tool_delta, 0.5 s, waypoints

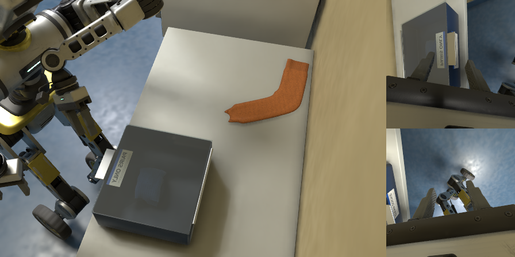R -465 960 474, 0 100 0, -98 0 -18, 58. L -297 933 649, 33 75 -57, -68 61 40, 60. Base. Camera 1953, 0 82 58, 100 0 0

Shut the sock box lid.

done
